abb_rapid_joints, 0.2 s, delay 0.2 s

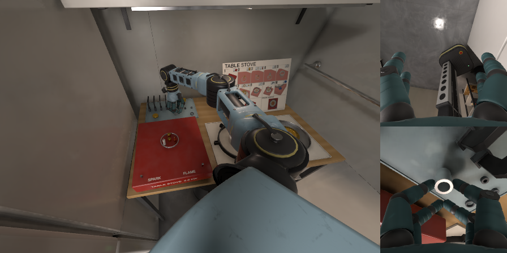R joints 81 48 -88 46 89 -91 86, 540 -463 895, -15 0 -99, 3 -100 0, 22, tips 18 -19 130, 19 20 130, -19 6 127, -19 -7 127. L joints 76 142 -47 133 -61 109 -35, 156 459 1133, -5 7 -100, 83 -55 -8, 112, tips 19 66 131, 19 -66 131, -19 -66 131, -19 66 131. Torso joints 696. Base. Head -50 47. Camera 103 -61 1396, 44 -52 -74, -76 -64 0
T_ROB_R: MoveAbsJ [81.3,48.0,-88.3,45.6,88.6,-91.0,85.9], vmax, fine, tool0;
T_ROB_R: g_MoveTo 22.0;
T_ROB_R: Set_thumb [18.1,-18.7,130.3];
T_ROB_R: Set_index [18.6,19.5,130.4];
T_ROB_R: Set_middle [-18.6,5.6,126.6];
T_ROB_R: Set_ring [-18.6,-7.4,126.9];
T_ROB_L: MoveAbsJ [76.5,141.9,-46.6,133.1,-61.3,109.1,-34.6], vmax, fine, tool0;
T_ROB_L: g_MoveTo 111.7;
T_ROB_L: Set_thumb [18.6,66.1,131.1];
T_ROB_L: Set_index [18.6,-66.1,131.0];
T_ROB_L: Set_middle [-18.6,-66.1,131.0];
T_ROB_L: Set_ring [-18.6,66.1,131.0];
Set_torso [696.4];
Set_base [0.0,0.0,0.0];
Set_head [-49.9,47.4];

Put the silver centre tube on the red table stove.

T_ROB_R: MoveAbsJ [85.6,53.6,-87.3,57.8,87.7,-96.6,86.4], vmax, fine, tool0;
T_ROB_R: g_MoveTo 7.2;
T_ROB_R: Set_thumb [18.2,-8.2,126.6];
T_ROB_R: Set_index [18.6,2.9,124.6];
T_ROB_R: Set_middle [-18.6,1.8,125.1];
T_ROB_R: Set_ring [-18.6,-4.1,125.3];
T_ROB_L: MoveAbsJ [76.6,142.0,-46.6,133.1,-61.3,109.1,-34.6], vmax, fine, tool0;
